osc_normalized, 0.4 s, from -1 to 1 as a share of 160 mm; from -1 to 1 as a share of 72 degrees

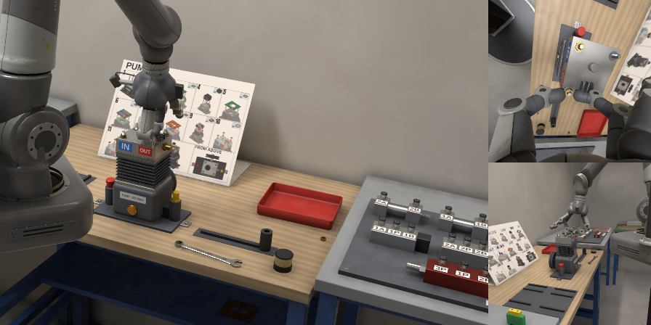R 391 213 1002, 7 15 -99, 61 78 16, 12, tips 0 -19 158, 30 125 157, 0 16 160, -30 122 159. Base. Camera -183 -1186 1596, 47 79 -39, 88 -47 9

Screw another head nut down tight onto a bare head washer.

[0.000, 0.000, 0.000, 0.000, 0.000, 0.000, 0.96, 0.000, 0.031, 0.005, 0.000, 0.000, 0.000, 0.000, -0.024, 0.006, 0.000, -0.013, 0.006, 0.000, 0.000, 0.000]
